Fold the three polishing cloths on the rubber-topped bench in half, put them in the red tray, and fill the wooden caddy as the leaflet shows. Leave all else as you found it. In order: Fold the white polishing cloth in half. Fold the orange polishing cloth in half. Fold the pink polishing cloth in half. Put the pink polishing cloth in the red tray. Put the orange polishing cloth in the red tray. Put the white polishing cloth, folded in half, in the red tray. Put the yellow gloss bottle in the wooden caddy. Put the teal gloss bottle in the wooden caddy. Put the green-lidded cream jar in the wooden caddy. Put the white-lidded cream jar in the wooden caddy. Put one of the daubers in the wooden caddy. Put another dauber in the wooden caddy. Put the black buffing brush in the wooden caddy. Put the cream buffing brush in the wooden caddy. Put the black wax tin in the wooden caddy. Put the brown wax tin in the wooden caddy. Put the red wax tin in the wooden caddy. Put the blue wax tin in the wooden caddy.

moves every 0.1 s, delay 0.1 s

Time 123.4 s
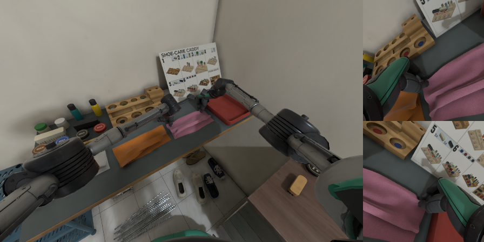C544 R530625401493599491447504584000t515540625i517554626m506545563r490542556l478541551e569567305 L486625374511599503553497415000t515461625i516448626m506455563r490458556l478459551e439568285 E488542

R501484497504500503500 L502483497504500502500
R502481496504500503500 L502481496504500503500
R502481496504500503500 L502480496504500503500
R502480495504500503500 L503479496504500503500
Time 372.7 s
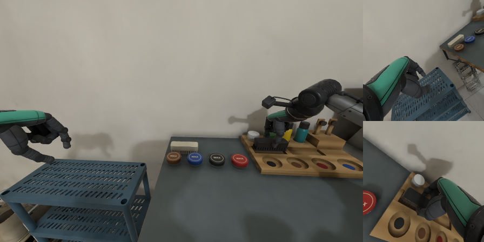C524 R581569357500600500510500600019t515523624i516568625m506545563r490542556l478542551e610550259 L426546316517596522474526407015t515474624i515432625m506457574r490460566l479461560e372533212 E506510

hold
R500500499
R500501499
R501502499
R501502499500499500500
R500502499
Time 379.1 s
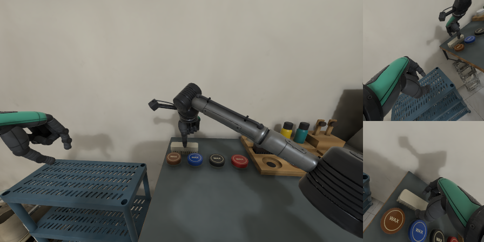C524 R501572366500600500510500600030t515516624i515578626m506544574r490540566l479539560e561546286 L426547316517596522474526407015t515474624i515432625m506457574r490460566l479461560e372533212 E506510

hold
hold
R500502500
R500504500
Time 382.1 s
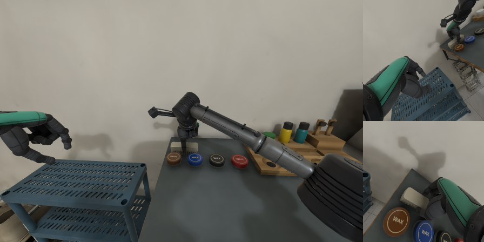C524 R501577366500600500510500600019t515523624i516568626m506544566r490540559l479540554e561549286 L426547316517596522474526407015t515474624i515432625m506457574r490460566l479461560e372533212 E506510

Rm500500497r500501498l500501498
R500498500
R500494499
R501489499m500501499r500501499l500501499
R501484499
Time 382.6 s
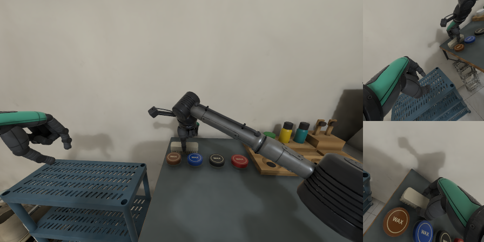C524 R501576366500600500510500600019t515523624i516568626m506544563r490541557l478541552e561548286 L426547316517596522474526407015t515474624i515432625m506457574r490460566l479461560e372533212 E506510

R503483500
R504483500r499502499
R512484499
R522484497
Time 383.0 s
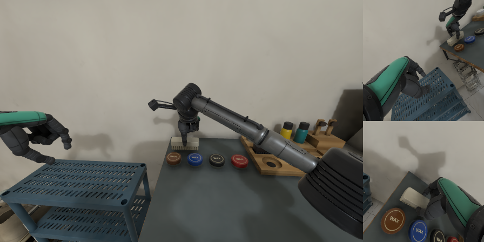C524 R502570366500600500510500600019t515523624i516568626m506545563r490542556l478541551e562545286 L426547316517596522474526407015t515474624i515432625m506457574r490460566l479461560e372533212 E506510

R536485495e531497495
R548486493e540497492
R556488492
R558489492499500500500
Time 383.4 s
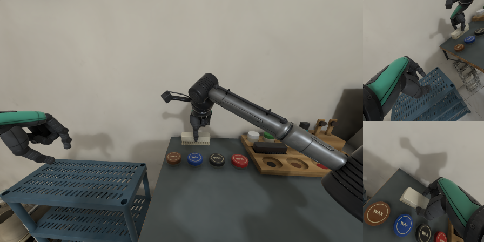C524 R515564364500600500510500600019t515523624i516568626m506545563r490543556l478541551e572544284 L426547316517596522474526407015t515474624i515432625m506457574r490460566l479461560e372533212 E506510

R556493492
R554496493
R552499494
R553499494e531502481
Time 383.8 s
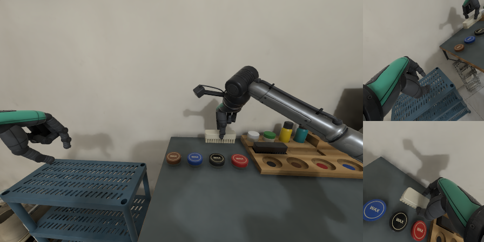C524 R537561361500600500510500600019t515523624i516568626m506545563r490543556l478541551e588546277 L426546316517596522474526407015t515474624i515432625m506457574r490460566l479461560e372533212 E506510

R554499494e530500479
R555498493e529500478
R555499493e526501478
R554499494
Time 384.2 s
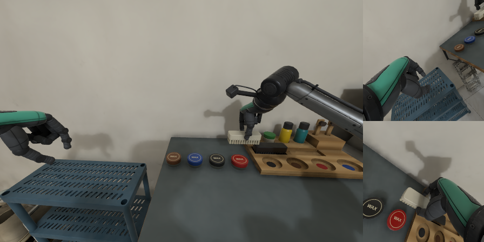C524 R561561358500600500510500600019t515523624i516568626m506545563r490543556l478541551e603547267 L426547316517596522474526407015t515474624i515432625m506457574r490460566l479461560e372533212 E506510

R553499494
R552499494
R549499494
R546499495
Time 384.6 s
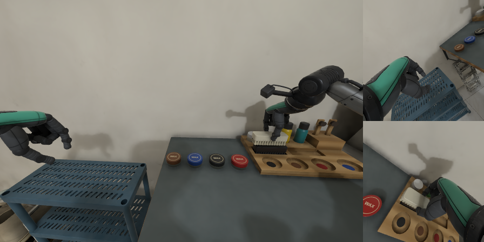C524 R582561356499600500510500600019t515523624i516568626m506545563r490543556l478541551e610548259 L426547316517596522474526407015t515474624i515432625m506457574r490460566l479461560e372533212 E506510

R544500496
R543500496500501499500
R541501496
R539502496e507497491
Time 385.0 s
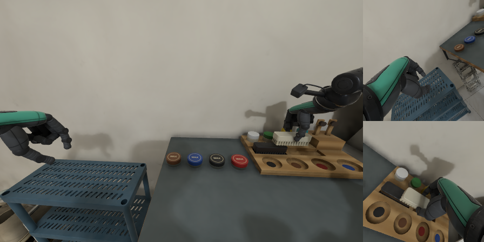C524 R600561354500600499510501599019t515523624i516568626m506545563r490543556l478541551e614548254 L426547316517596522474526407015t515474624i515432625m506457574r490460566l479461560e372533212 E506510

R534504498e506497492
R526505498
R516506500
R507507500
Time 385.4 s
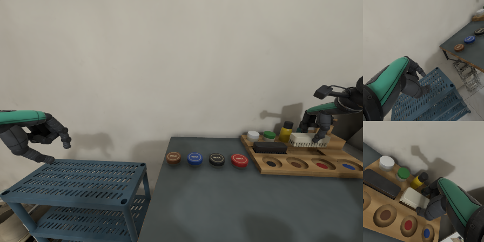C524 R612563353500600499510501599019t515523624i516568626m506545563r490543556l478541551e616547251 L426546316517596522474526407015t515474624i515432625m506457574r490460566l479461560e372533212 E506510

R501509501
R499510502
R499511502
R500509501
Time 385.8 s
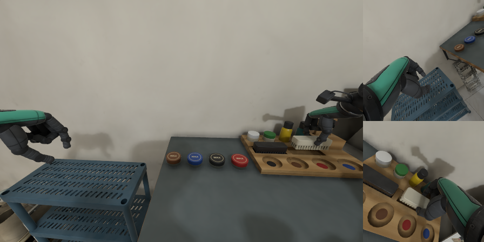C524 R613566353500600500510500599019t515523624i516568626m506545563r490543556l478541551e616548251 L426546316517596522474526407015t515474624i515432625m506457574r490460566l479461560e372533212 E506510

R500506501
R500502500
Rt502515497
hold
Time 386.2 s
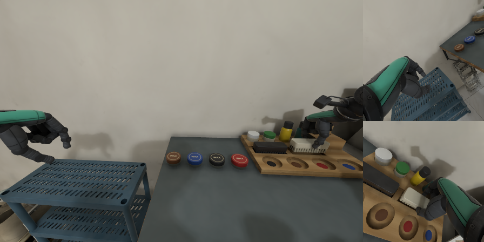C524 R613569354500600500510500599019t515523624i516568626m506545563r490543556l478541551e616549250 L426546316517596522474526407015t515474624i515432625m506457574r490460566l479461560e372533212 E506510

hold
R500500500
R500501500
R500502501500499500500
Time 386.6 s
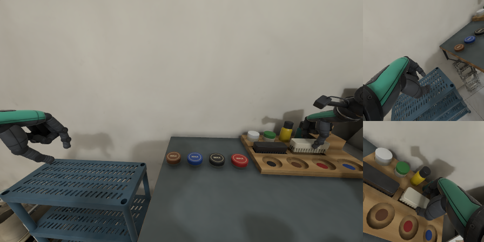C524 R613569354500600500510500599019t516523624i516568626m506545563r490543556l478541551e616549250 L426546316517596522474526407015t515474624i515432625m506457574r490460566l479461560e372533212 E506510

R500503501
R500503500
R500503500
R500502500
